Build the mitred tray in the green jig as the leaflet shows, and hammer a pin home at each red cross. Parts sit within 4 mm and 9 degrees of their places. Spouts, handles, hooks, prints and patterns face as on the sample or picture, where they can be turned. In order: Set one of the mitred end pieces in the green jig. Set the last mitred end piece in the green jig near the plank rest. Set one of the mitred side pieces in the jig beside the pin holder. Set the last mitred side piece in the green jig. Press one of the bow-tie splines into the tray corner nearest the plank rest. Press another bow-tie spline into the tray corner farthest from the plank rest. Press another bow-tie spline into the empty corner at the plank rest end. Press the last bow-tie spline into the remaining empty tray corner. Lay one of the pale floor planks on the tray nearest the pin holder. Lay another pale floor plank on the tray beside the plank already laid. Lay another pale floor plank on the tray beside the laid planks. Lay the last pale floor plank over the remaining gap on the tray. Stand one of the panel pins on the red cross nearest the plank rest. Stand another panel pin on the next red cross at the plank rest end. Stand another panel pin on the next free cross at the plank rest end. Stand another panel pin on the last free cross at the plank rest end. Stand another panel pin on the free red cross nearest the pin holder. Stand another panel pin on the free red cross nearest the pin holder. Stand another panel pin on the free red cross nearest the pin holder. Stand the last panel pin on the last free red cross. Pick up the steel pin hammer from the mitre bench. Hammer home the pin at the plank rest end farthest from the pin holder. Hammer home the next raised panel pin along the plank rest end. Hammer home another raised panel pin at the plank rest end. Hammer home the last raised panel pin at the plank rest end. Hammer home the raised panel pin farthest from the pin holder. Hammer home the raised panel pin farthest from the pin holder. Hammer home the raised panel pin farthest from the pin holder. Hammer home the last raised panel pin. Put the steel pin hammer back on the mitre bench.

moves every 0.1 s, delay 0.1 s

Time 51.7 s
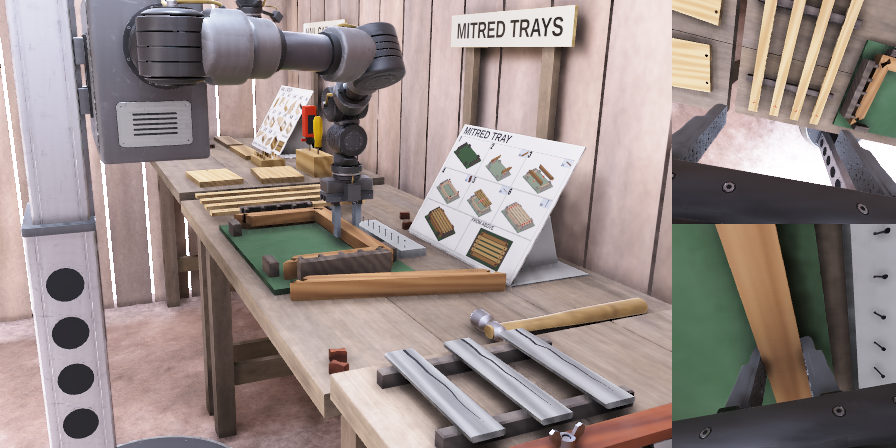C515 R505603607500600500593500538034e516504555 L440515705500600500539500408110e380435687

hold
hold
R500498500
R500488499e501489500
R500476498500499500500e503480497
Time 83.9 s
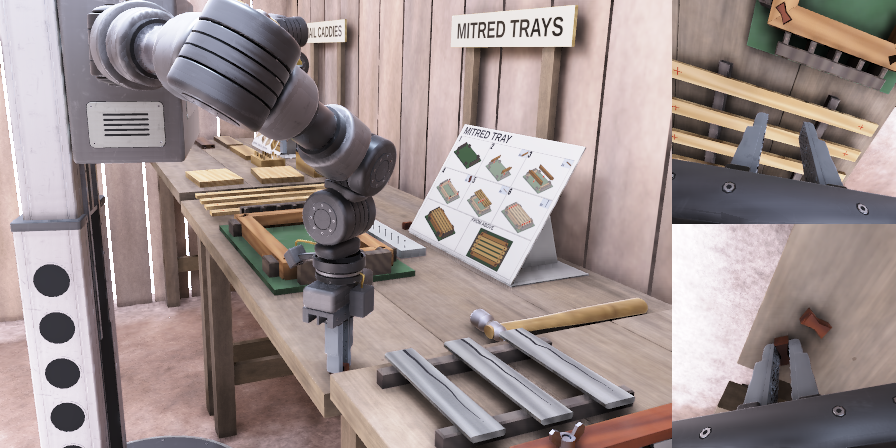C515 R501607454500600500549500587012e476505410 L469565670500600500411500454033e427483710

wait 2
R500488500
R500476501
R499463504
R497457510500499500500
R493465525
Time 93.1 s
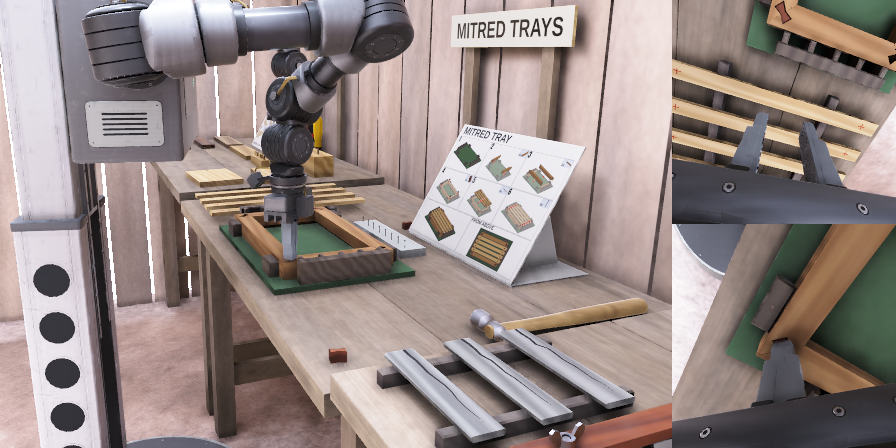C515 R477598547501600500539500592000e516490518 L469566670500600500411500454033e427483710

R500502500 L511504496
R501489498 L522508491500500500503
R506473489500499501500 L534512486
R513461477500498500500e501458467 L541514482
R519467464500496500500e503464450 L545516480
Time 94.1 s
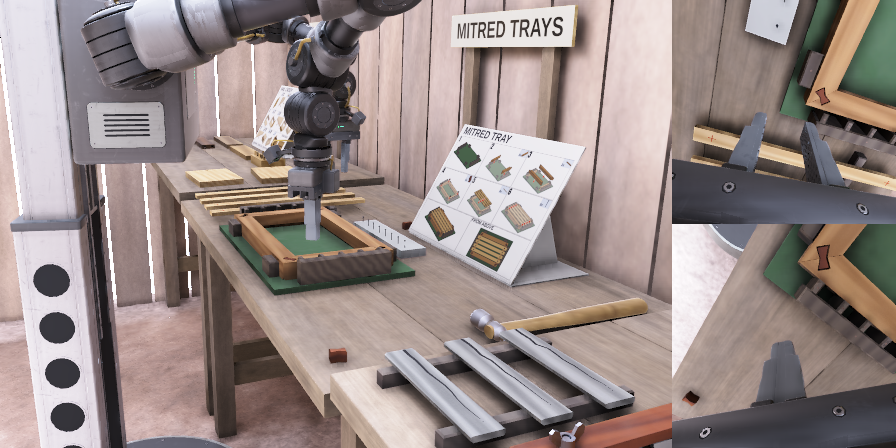C515 R491581523500600500530500595000e516473483 L501577657499600500411500454036e461483695

R516487446500494500500e477499424 L547517480
R513487445499494500506e472507423 L547517480
R510487444499494500500 L546517480
R507487443499494500507 L543517482
R505487443499494500500 L533514486
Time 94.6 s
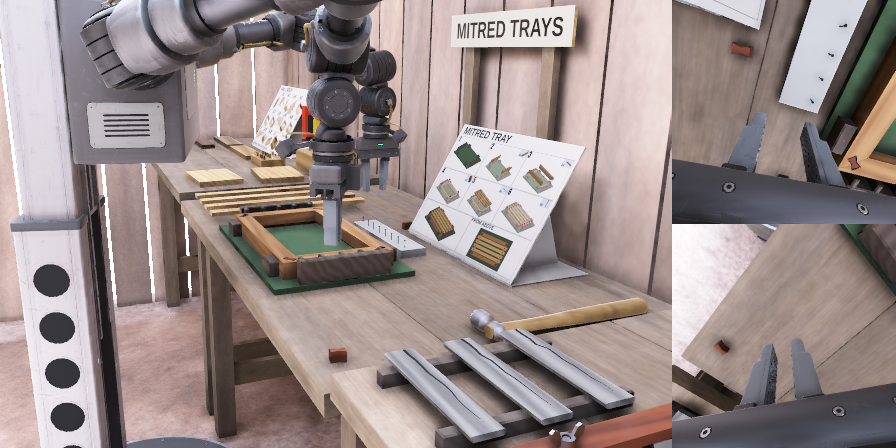C515 R499574495500600500520500598016e504473443 L525586647500600500411500455036e480489678

R503487443500494500507 L522510492
R501487444500494500500 L511506497
R500488446499494499504e450510458 L504503499
R499491458499495499500e461508471 L501501500
R499494471499497500500
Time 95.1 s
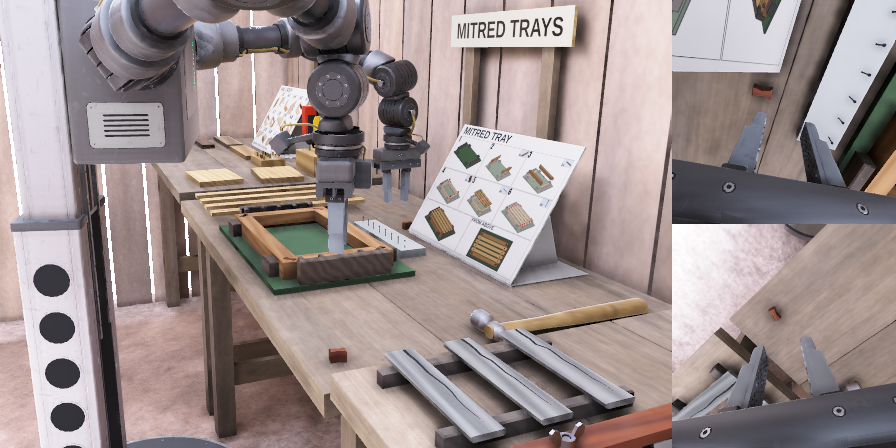C515 R501567466500600501509499600034e478477414 L535591642500600500411500455036e487493668

R500496484
R501498493499499500500
R501499498
hold
hold
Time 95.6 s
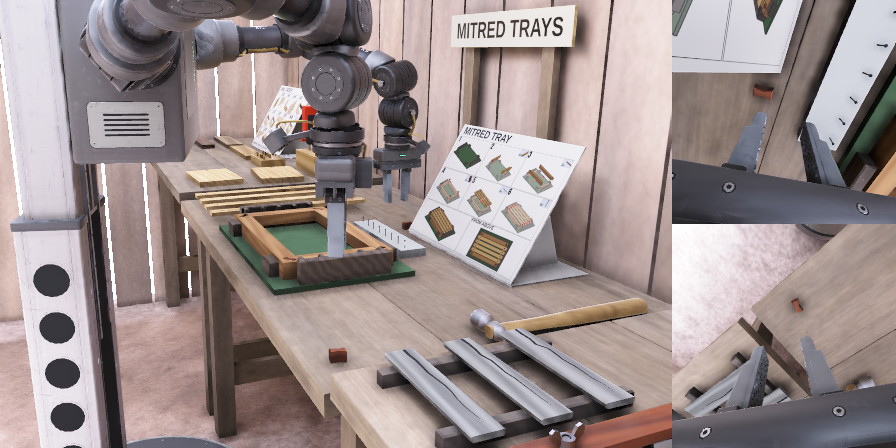C515 R501566457500600500506500600034e470480408 L535591642500600500411500455036e487493668

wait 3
R500500501
hold
R500500501
hold
hold
L500500500500508500500
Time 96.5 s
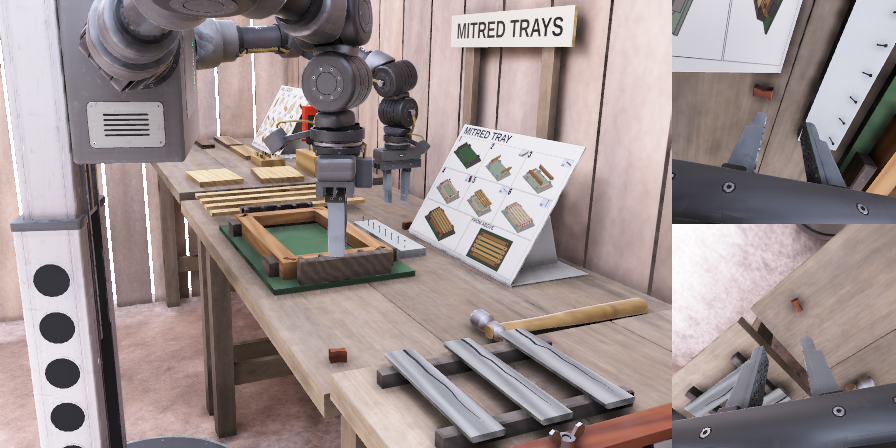C515 R501566458500600500506500600034e470480408 L535591642500600500411500455036e487493668

L500500499500517500500
L500500498500524500500e502491495
L499500498500528500497
L499499499500529500500e501498498
L499499499500530500500
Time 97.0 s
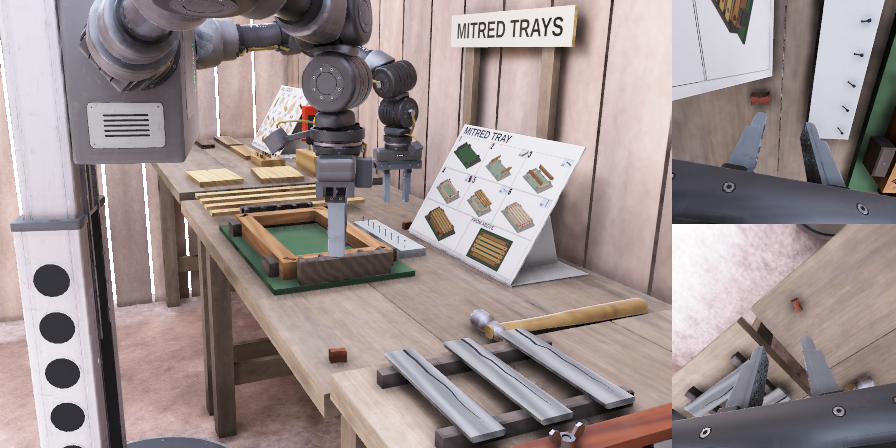C515 R501566458500600500506500600034e470480408 L535591642500600500401500484034e488491667

L499501499500530500500
L500501499500530500497e501499498
L500499498500529500500e500503500
L499499498500529500500
L499500499500530500500
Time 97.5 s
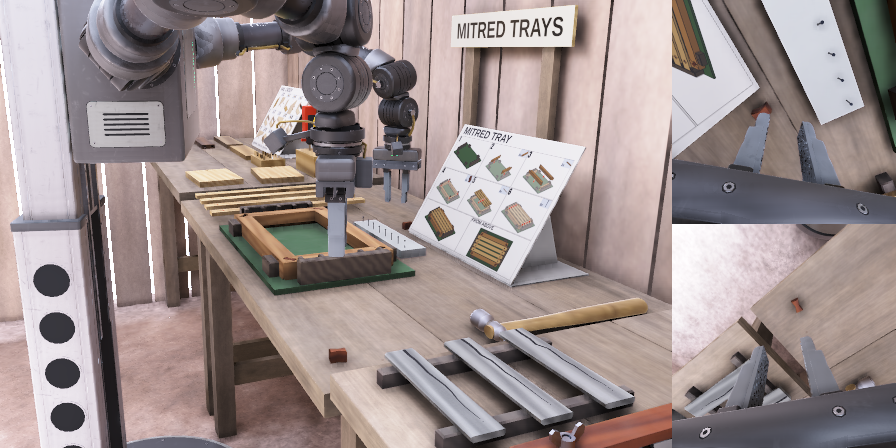C515 R501566458500600500506500600034e470480408 L535591641500600500407500536030e488491667

L500500499500530500496e501500499
L499500499500530500500
L499500499500529500500
L500500499500525500500
L500500499500519500500
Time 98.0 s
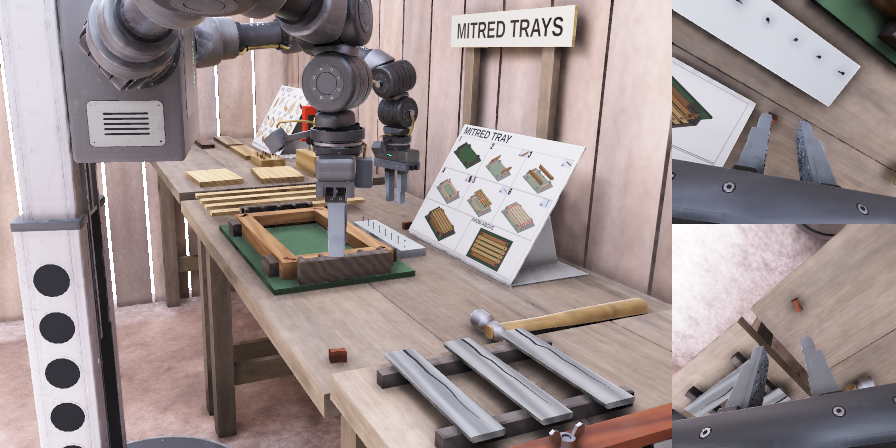C515 R501566458500600500506500600034e471479408 L535591640500600500438500578026e488490666

L500500499500511500500
L500500500500505500500
L500500500
hold
hold
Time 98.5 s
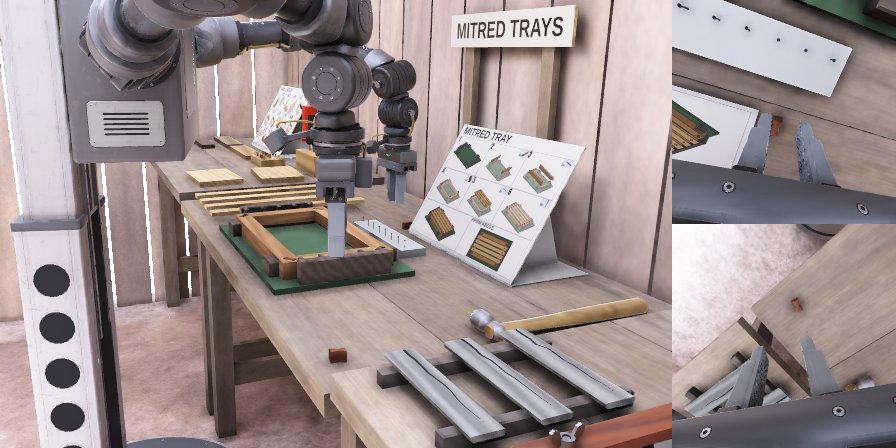C515 R501566458500600500506500600034e471479408 L535591640500600500454500589026e489489665

L510505504500500500497e502513499
L519511507500500500495e506520493
L521518508e508524489
L518520507e509520488
L510523504e506520489
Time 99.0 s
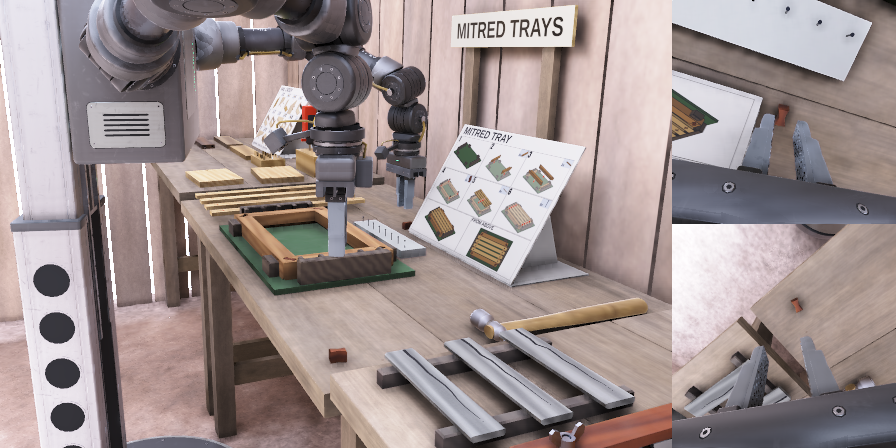C515 R501566458500600500506500600034e470480408 L542596643500600500454500589021e491495663

L504521502e504515493
L499520500
L500516500
L500509500
hold
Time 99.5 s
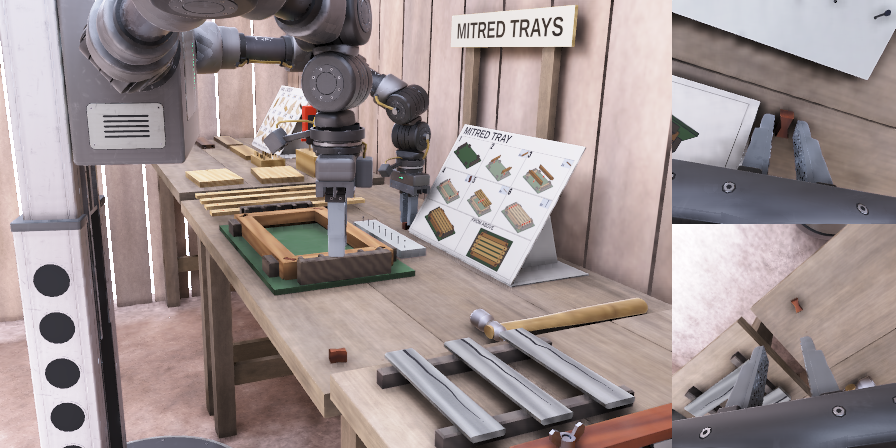C515 R501566458500600500506500600034e470480408 L543606643500600500454500589021e493504659

hold
L500500501500500500479
hold
hold
hold
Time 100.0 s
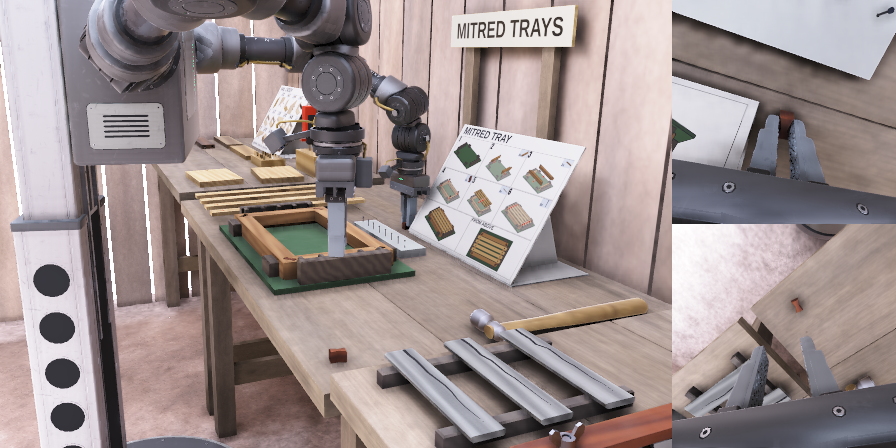C515 R501566458500600500506500600034e470480408 L543607644500600500454500589012e493504659

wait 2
L499492500
L499483499
L495473497
L490469495
L485466493
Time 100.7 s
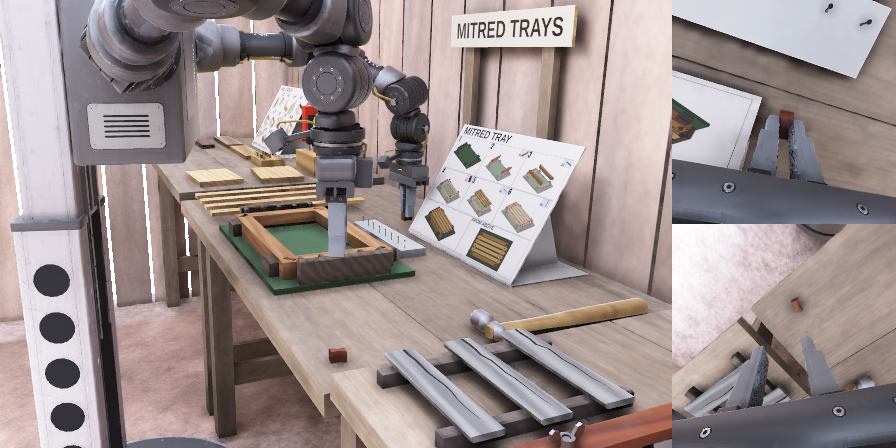C515 R501566458500600500506500600034e470480408 L542599643500600500454500589012e492500661

L484466492
L489471494
L494479497
L498488499
hold
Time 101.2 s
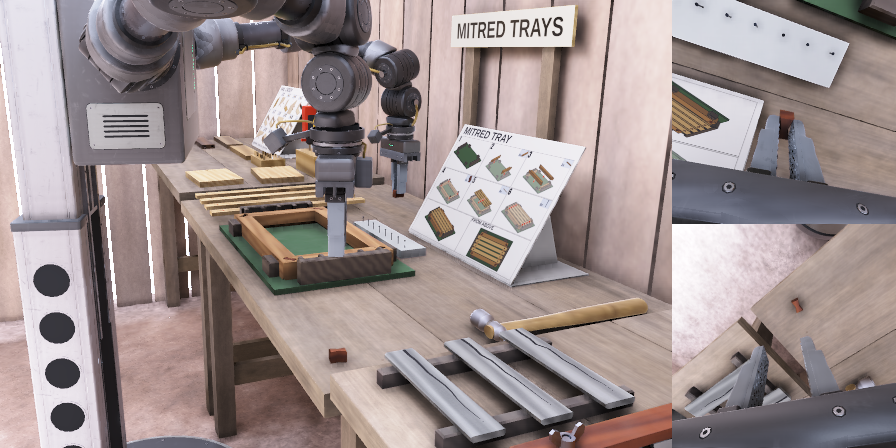C515 R501566458500600500506500600034e470480408 L536585640500600500454500589012e488489666

hold
hold
B500500501
B498500509
B495500524
L499500502 B491500543
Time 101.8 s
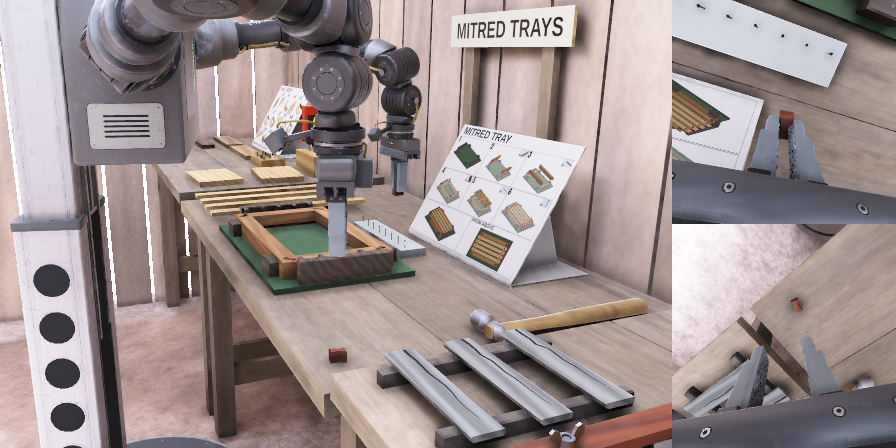C515 R501566458500600500505500600034e471480409 L536584641500600500454500589012e487488667

R499499503 L498500503 B487499558
L498500503499499499500 B485499566
R499499502 B485499570
R500499500 L499500500500500500500 B486499566
B487499560
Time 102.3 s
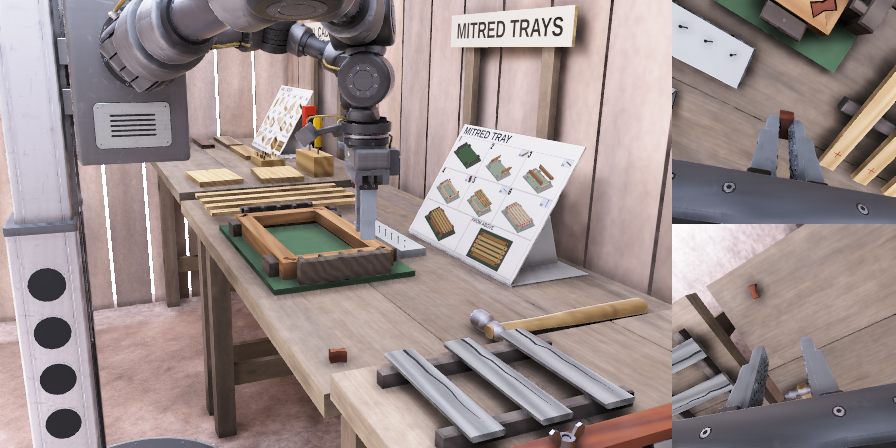C515 R511565480500600500485500599034e492480425 L508584666501600499436501577012e455488682

B489499549
L500499499 B493500532
R499500499 L501499499 B497500515
R500501497 L503499498
L503500498
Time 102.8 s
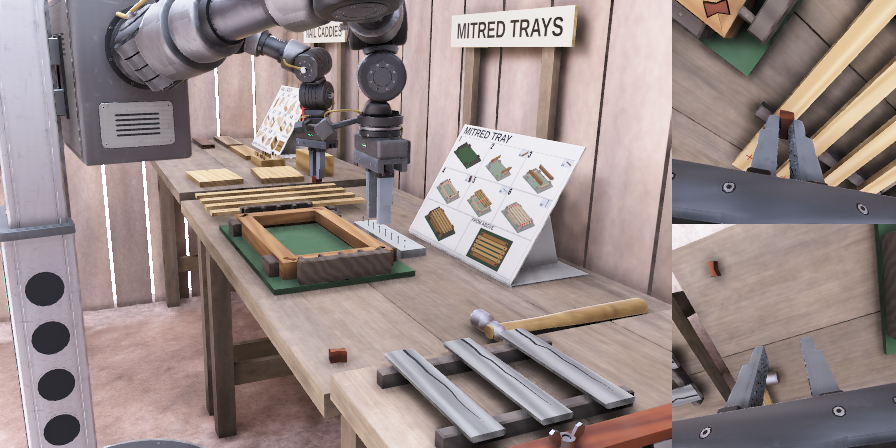C515 R516565497500600500470500595034e506480440 L485584680500600500425501566012e430488687

R501501499
hold
hold
L492500492500498500500
L484500481500497500500
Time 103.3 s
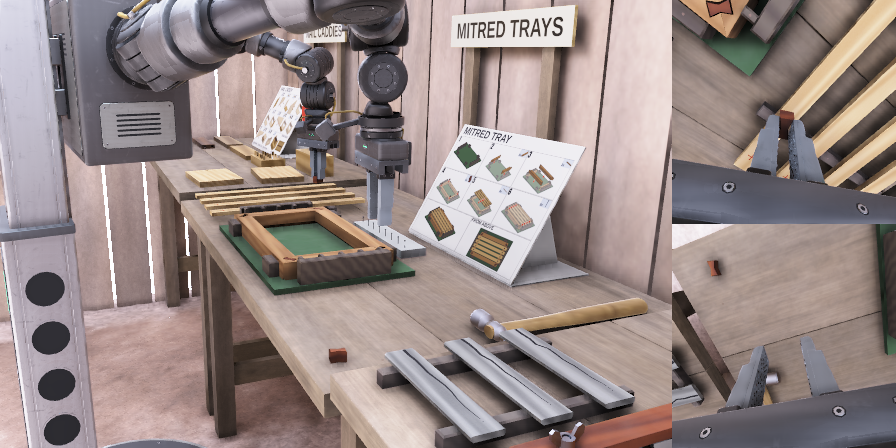C515 R516566496500600500470500595034e506480439 L486584680500600500425500567012e431488687

L474501469500495500500
L467501462500493500500
L463502459500492500500
L463501458499492500500e494500504
L462502457499492501500
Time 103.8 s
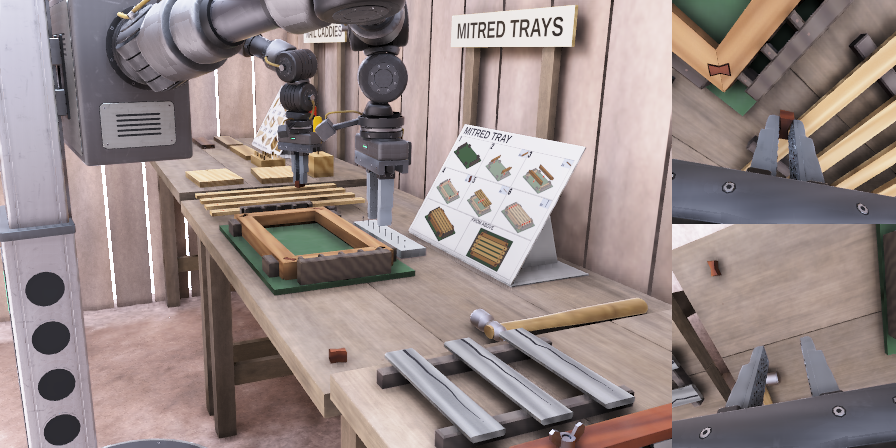C515 R516566496500600500470500595034e506480439 L473585664501600501419500559012e425489691

L463501457499492501500
L463502457499492501500
L462502457500492501500
L463502458500493501500e520503485
L466501461500493500500e523501482
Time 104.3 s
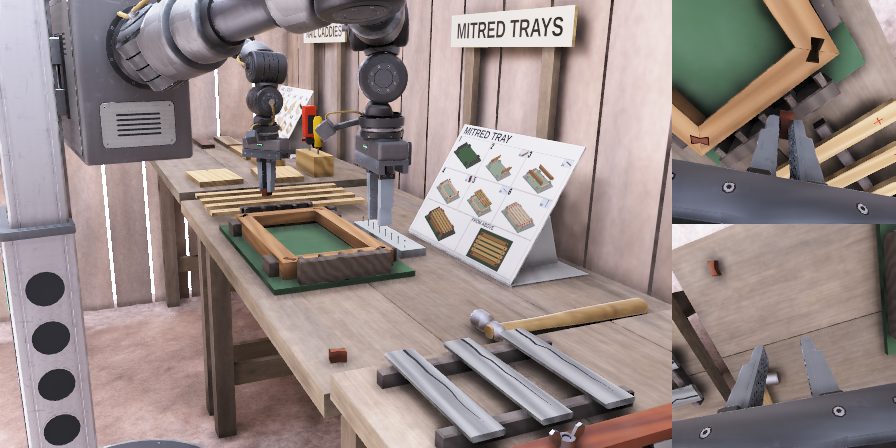C515 R517566496500600500470500595034e506480439 L454586642500600500412500547012e428491690

L472501468499494500500e521501481
L481500478499495501500
L489501488
L495501495500499500500
hold
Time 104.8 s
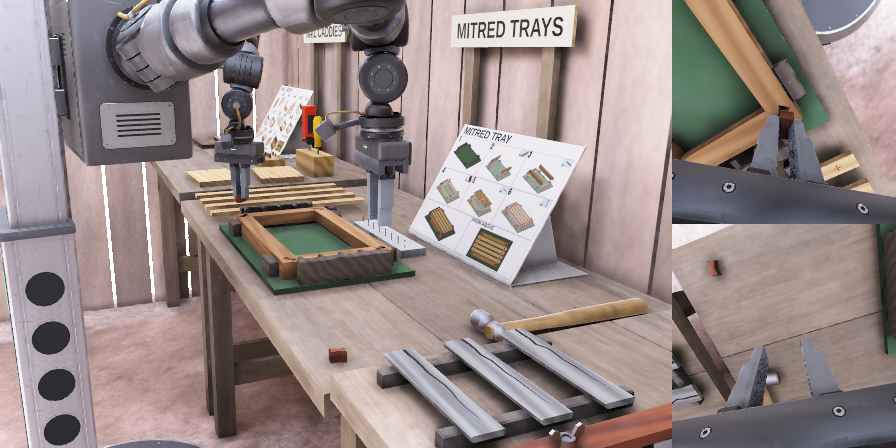C515 R517566496500600500470500595034e506480439 L442586627500600500408500539012e437491682

hold
hold
L502504503496500502500
L504509505492500504500
L504513508488500506500
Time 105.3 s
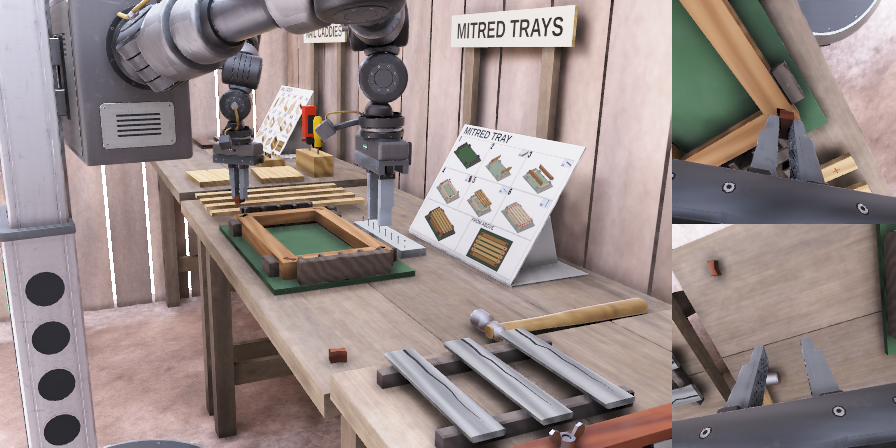C515 R517566496500600500470500595034e506480439 L442587627500600498408500539012e436492683

L505514508487500505500
L504513506490499504500
L502512503495499502500
L500509501
L500506499
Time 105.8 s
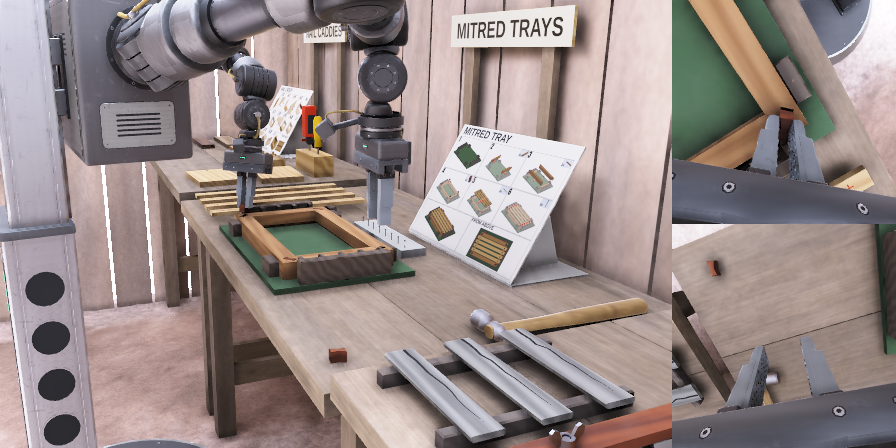C515 R517566496500600500470500595034e506480439 L444593631492598481407500538012e424501693

L500502500
L499501501
L499501501502500499500
L499501501505500498500
L499501500510500496500
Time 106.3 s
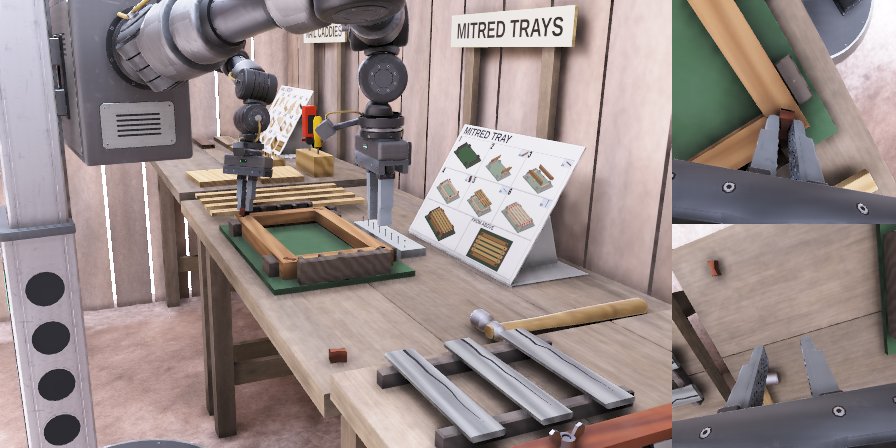C515 R517566496500600500470500595034e506480439 L443595630492598481407500538012e424502693

L499502500514500495500
L500503498512501495500
L500503498508501497500
L500504499
L499504501
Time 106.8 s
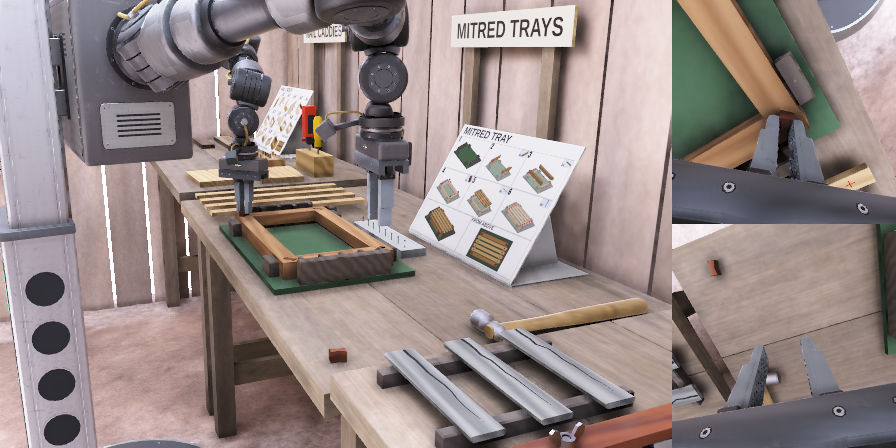C515 R517566496500600500470500595034e506480439 L443596630499600499408500538012e435501685

L499503501
hold
hold
hold
L500500500500500500510
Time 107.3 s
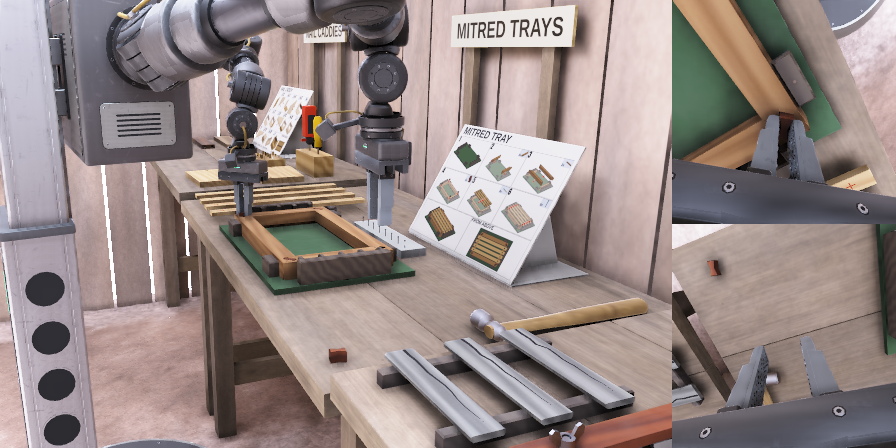C515 R517566496500600500470500595034e506480439 L443597630500600500408500538012e435502684

L500500500500500500508
hold
hold
L500499500
L501493500
